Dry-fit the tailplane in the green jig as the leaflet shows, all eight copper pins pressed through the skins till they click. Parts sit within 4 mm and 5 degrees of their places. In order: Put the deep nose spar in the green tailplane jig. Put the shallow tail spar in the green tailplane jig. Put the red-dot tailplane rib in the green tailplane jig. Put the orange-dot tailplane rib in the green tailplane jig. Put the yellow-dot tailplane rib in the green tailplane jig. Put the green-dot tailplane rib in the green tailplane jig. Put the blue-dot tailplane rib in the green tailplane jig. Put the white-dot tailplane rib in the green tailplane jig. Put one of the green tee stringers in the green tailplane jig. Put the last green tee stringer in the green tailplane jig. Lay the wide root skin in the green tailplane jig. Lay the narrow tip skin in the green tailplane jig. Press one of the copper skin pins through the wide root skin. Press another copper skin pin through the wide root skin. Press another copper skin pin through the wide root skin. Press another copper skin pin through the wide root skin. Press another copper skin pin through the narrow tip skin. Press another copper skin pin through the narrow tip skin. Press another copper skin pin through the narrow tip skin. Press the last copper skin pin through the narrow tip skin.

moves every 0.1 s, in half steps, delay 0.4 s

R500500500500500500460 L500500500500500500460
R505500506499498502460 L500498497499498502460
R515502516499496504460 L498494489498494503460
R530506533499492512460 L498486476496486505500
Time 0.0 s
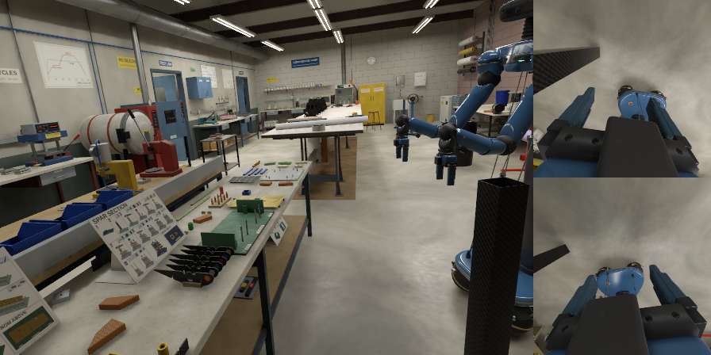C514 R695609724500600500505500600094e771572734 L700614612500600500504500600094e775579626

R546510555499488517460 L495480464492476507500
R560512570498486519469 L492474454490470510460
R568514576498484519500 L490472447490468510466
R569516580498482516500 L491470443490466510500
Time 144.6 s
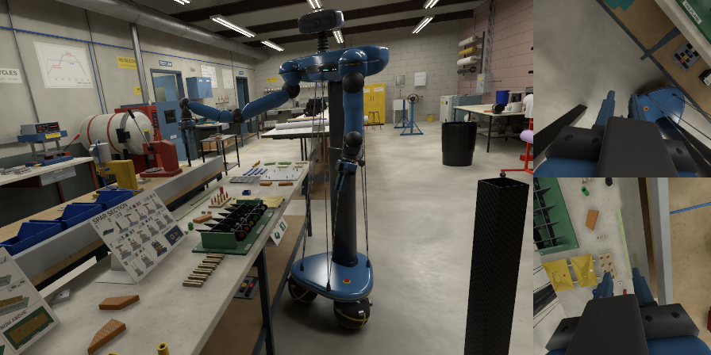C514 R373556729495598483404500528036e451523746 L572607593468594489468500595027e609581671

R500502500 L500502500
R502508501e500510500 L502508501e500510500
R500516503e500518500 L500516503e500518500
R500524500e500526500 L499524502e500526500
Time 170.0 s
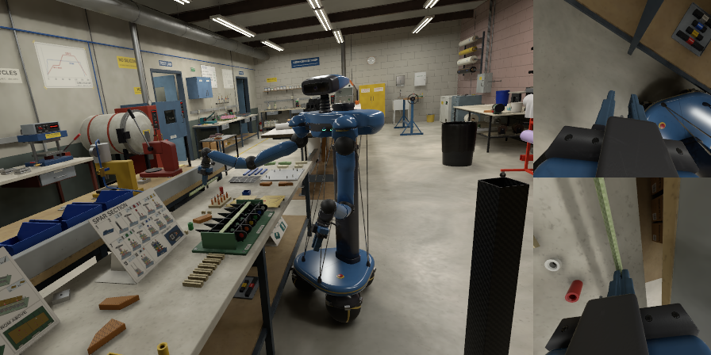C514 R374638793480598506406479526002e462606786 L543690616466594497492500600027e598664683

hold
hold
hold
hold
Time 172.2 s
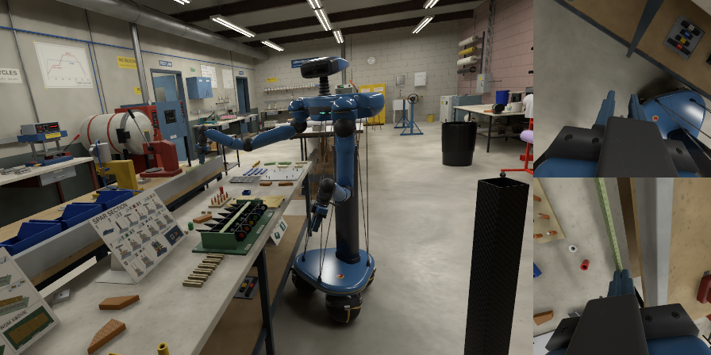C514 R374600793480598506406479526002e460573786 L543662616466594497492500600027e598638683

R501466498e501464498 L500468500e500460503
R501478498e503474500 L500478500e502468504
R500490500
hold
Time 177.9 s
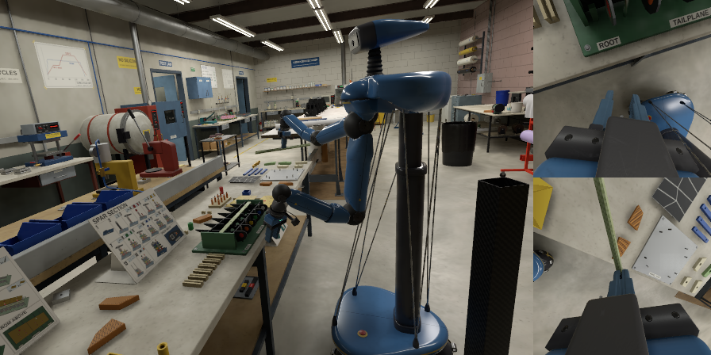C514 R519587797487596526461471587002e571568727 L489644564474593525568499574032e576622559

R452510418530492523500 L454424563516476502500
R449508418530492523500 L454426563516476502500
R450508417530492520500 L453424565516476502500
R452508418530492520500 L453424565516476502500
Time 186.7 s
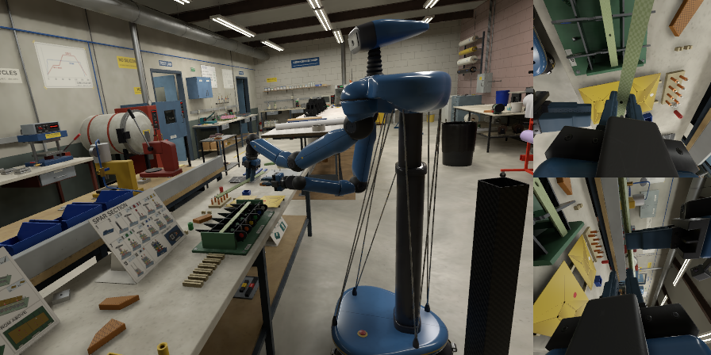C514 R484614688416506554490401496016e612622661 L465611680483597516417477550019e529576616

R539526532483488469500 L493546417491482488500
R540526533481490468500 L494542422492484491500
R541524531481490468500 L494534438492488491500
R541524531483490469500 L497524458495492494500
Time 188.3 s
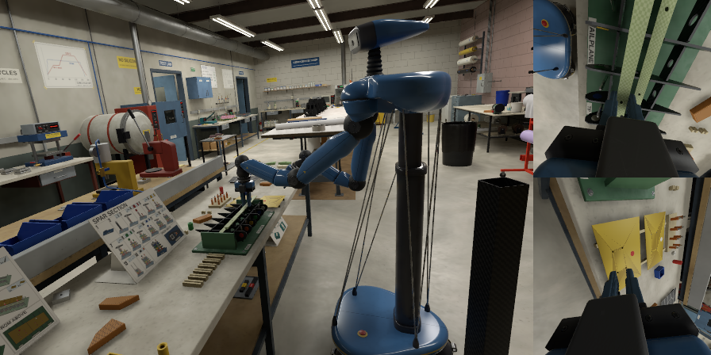C514 R510631710438577517426436521016e610622667 L461633641500600500403500526019e526590598

L498504499
L500510497
L500520497
L500530497
L501532498
L501526498
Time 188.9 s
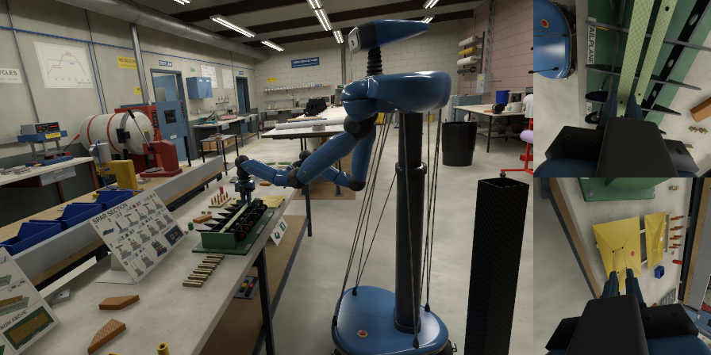C514 R510631710438577517426436521016e611622667 L460634641500600500403500526019e526590598

L502518501
L502510501
hold
hold
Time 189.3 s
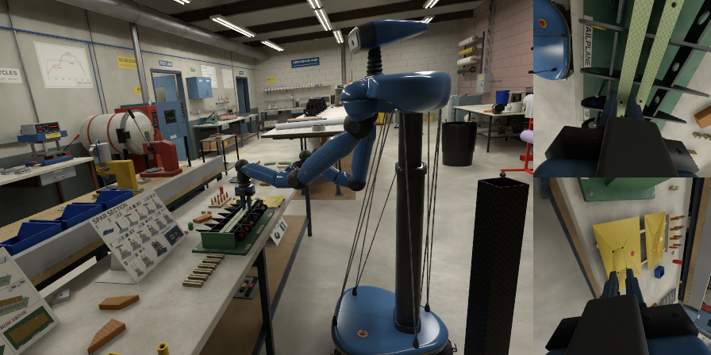C514 R510631709438577517426436521016e611622667 L460639641500600500403500526019e527591598

hold
hold
hold
L500502500501500498510
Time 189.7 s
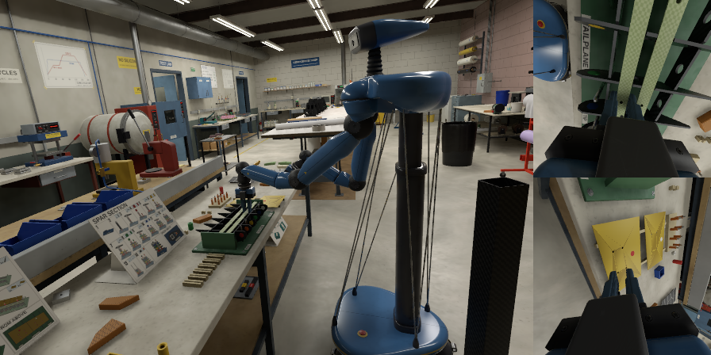C514 R511631709438577517426436521016e611622667 L460642641499600499404500526019e527591598

L500502500501500498507
hold
hold
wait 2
L500496500
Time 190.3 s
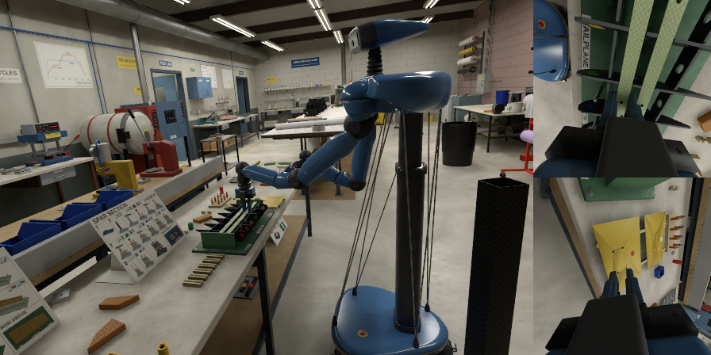C514 R511631709438577517426436521016e611622667 L460642641500600499404500526019e527591598

R498500499 L502490501
R497500500 L502474501
R497500500 L500454500502502501500
L500444497500508503500
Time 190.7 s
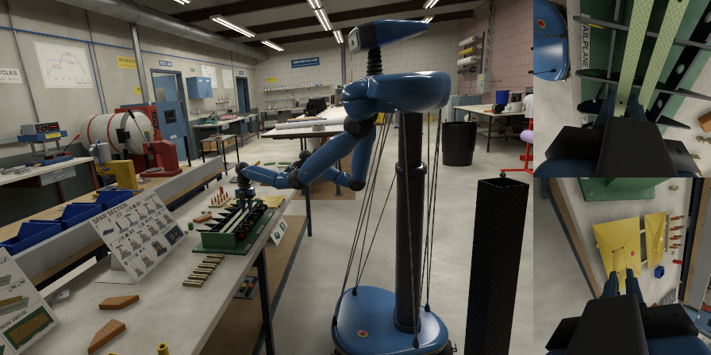C514 R510631710438577517426436521016e611622667 L460642641500600499404500526026e527591598

L500446493498514503500
L500456490495522506500
L500472487496530509500
L500484487496534509500
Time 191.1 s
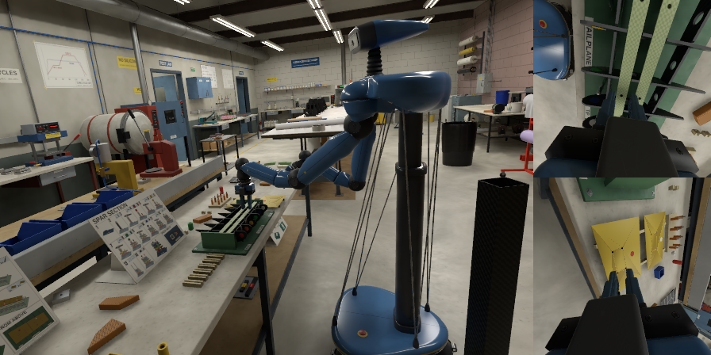C514 R510631710438577517426436521016e610622667 L460635641499600500404499528026e527591598

L501488486496534509500
L500486487494534511500
L498488486494534511500
L500486487496534509500
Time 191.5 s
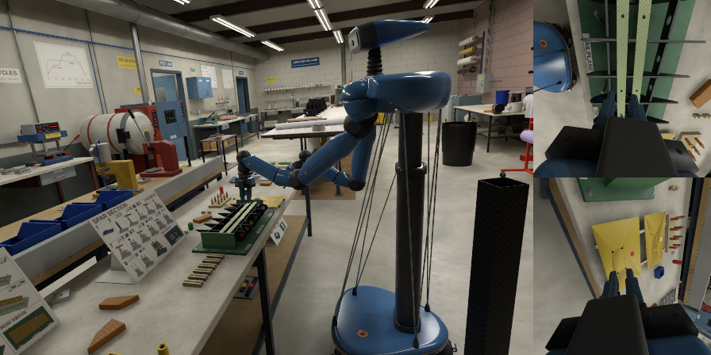C514 R510631710438577517426436521016e610622667 L460627638493600498411495545026e528592598

L500486487496534509500
L500488487494534511500
L498486486494536511500
L500486487494536511500
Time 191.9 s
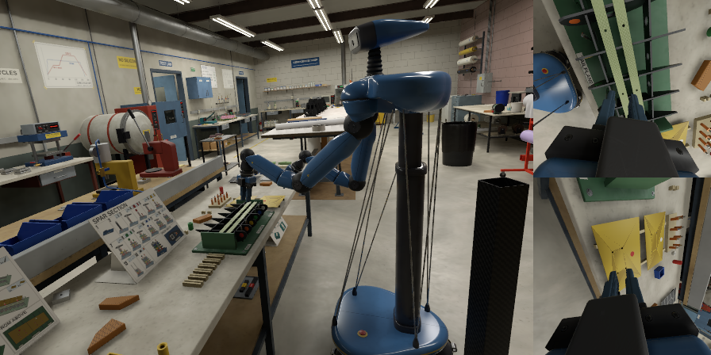C514 R510631710438577517426436521016e610622667 L460624636485599497426491567026e531595596

L500486487494534511500
L500488487496534509500
L500486487496534509500
L501486488494534511500
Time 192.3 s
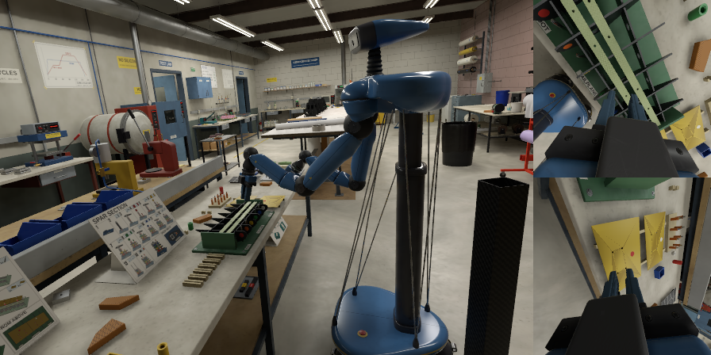C514 R510631710438577517426436521016e610622667 L460621633477597499448489585026e533599594

L501486488494534511500
L500486490496534509500
L500486490496534509500
L500486487494534511500
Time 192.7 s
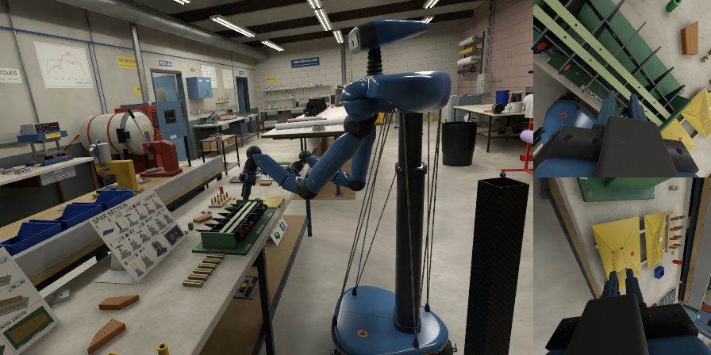C514 R510631710438577517426436521016e610622667 L460618630469595502473489596026e536602592

L500486487494534511500
L500486490496536509500
L502486491496536509500
L501488488496532509500
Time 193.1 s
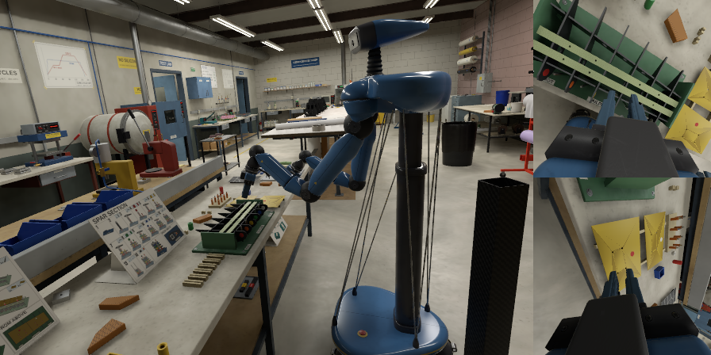C514 R510631710438577517426436521016e610622667 L460615628463593508499491600026e538604589

L500488490496530509500
L500488493497526508500
L502492494498518506500
hold
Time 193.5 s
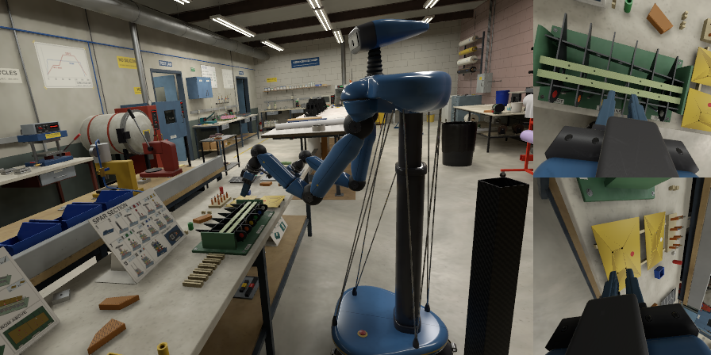C514 R510631710438577517426436521016e610622667 L460612625459590515526496596026e540607586

L500500500500502500500
hold
hold
hold
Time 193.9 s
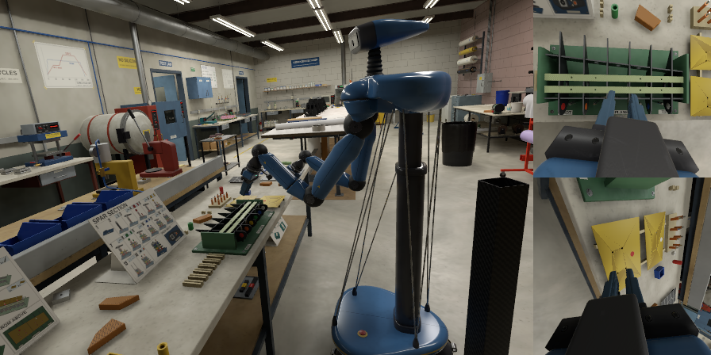C514 R510631709438577517426436521016e610622667 L460610624457588520542500591026e541608583

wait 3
R503506510502500504500
R507516520503500510500
R513528535504500515500
R518538546505500519500
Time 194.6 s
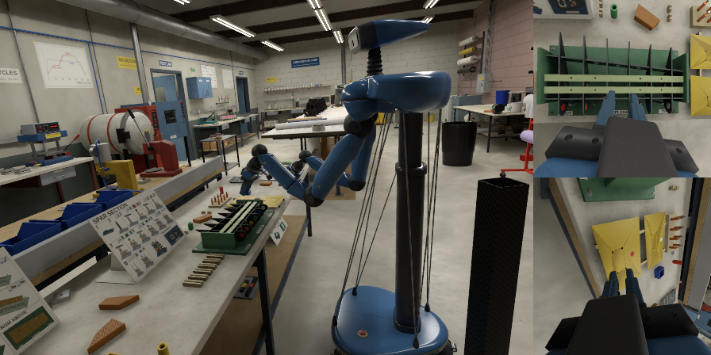C514 R510631709438577517426436521016e610622667 L460610624458588520542500591026e541608583

R520542553507500523500
R520544553507500523500
R520544553507500523500
R520542553507500523500
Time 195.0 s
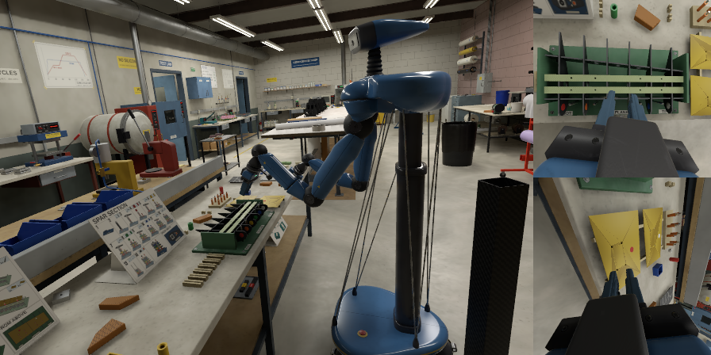C514 R512635715432571519432429519016e615622666 L460611624458588520542500591026e541608583

R518540552507502523500
R516540545506502522500
R506536535504500515500
R495528524502500507500
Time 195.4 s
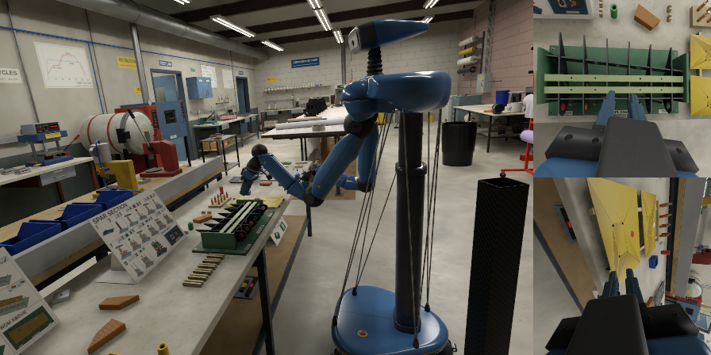C514 R516645727420557522445418515016e622623662 L460610624458588520542500591026e541608583

R483518512
R478508506
R476502505
R478500506
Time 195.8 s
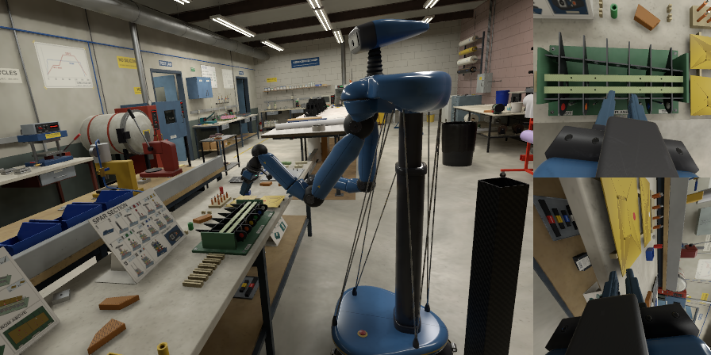C514 R518653736414544524457410512016e622623662 L460610624458588520542500591026e541608583

R484500505
R490500503
R494500501
hold
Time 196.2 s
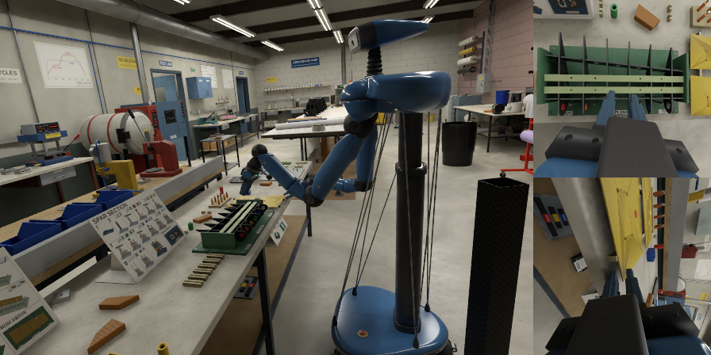C514 R514655738414544524458410512016e619622665 L460611624458588520542500591026e541608583

hold
hold
hold
R500498500502500501484
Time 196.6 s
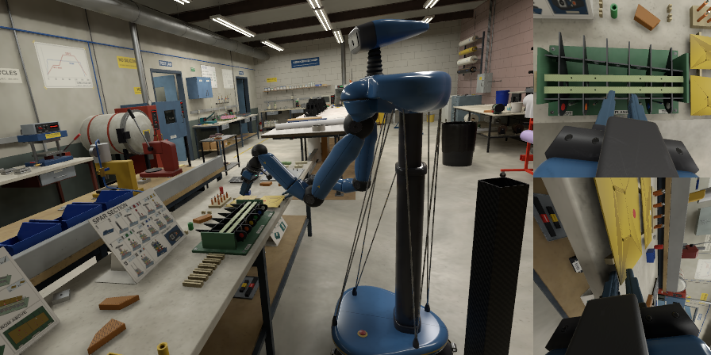C514 R511656738414544524457410512016e617622667 L460611624458588520542500591026e541608583

hold
hold
hold
hold
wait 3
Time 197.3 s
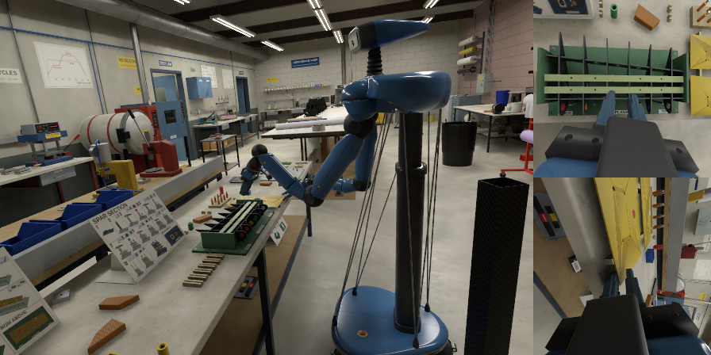C514 R511655738413544524458410511016e617622667 L460610624458588520542500591026e541608583

R501500498
R500494500500500497500
R500482500
R499466502
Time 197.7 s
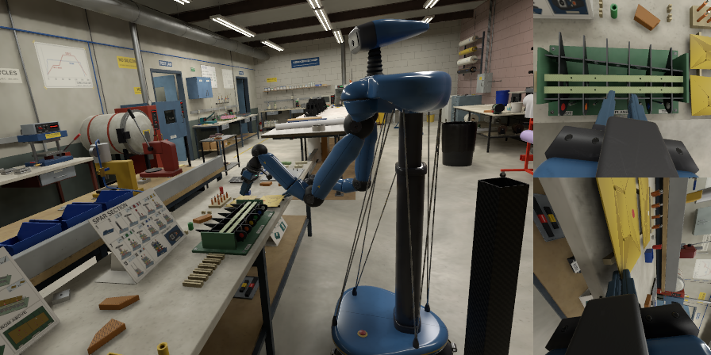C514 R511655738413543524459410512005e617622667 L460610624458588520542500591026e541608583

R496450502502500497500
R493438502
R493424500503500500500
R495412494503500502500
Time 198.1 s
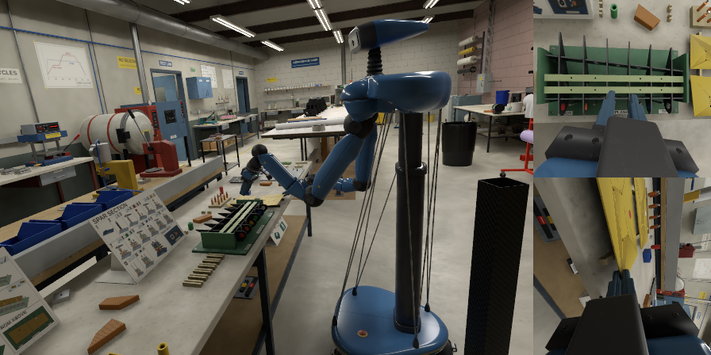C514 R511652738413543524459410513004e618622667 L460611624458588520542500591026e541608583

R495404481504500508500
R493404462504498515500
R489422442502498517500
R478450423503500512500
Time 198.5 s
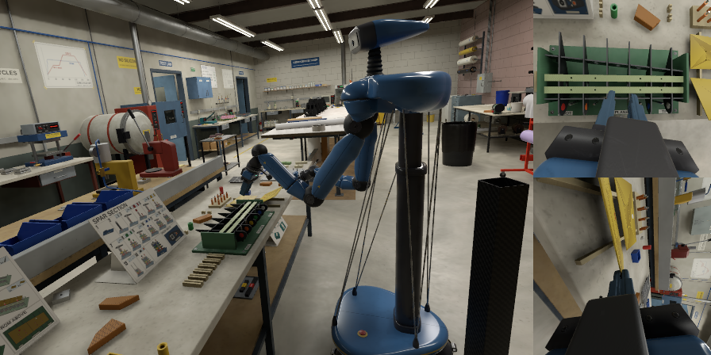C514 R510637738413542525459409511001e617622667 L460611624458588520542500591026e541608583

R469474409501500508500
R461490400
R457498397
R457502397
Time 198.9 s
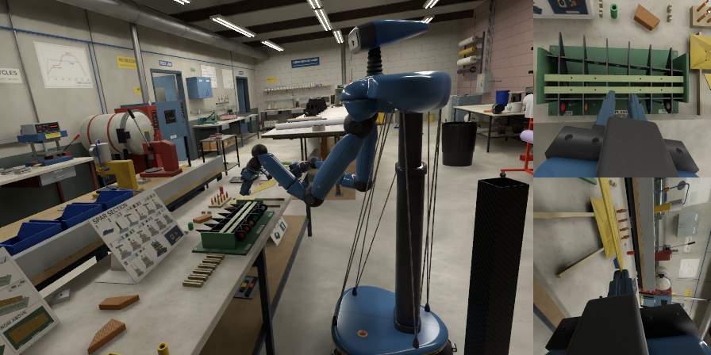C514 R508619729410534526467406509001e619622665 L460610624458588520542500591026e541608583

R457506397500498503500
R457510397501498506500
R457512397502498511500
R458516400502498511500
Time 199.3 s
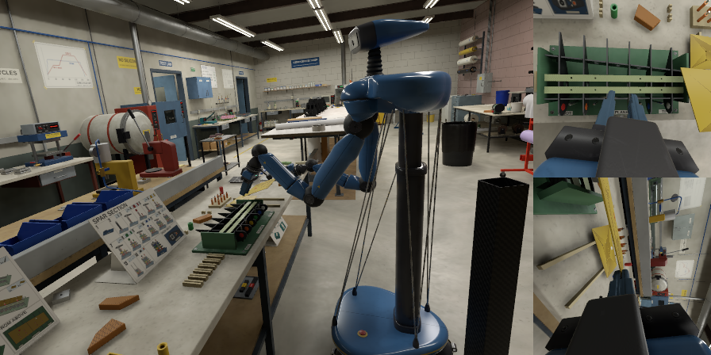C514 R499617707409532526469405508001e623623661 L460611624458588520542500591026e541608583

R458520400502498511500
R459518399503498512500
R457518397503500512500
R457518397503500512500
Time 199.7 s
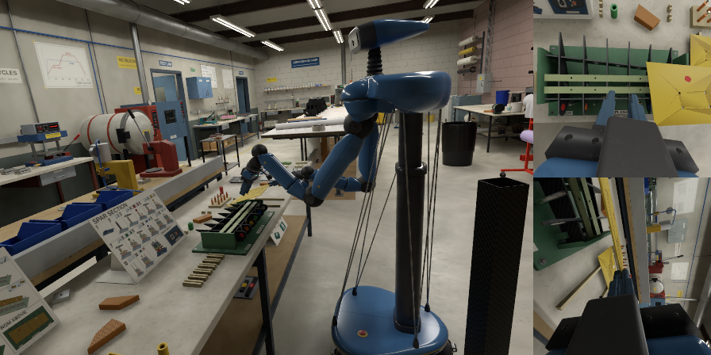C514 R490620684407527526474404507001e622623661 L460610624458588520542500591026e541608583

R459520399503498512500
R459522401502498514500
R459520401502500514500
R458520400502500511500
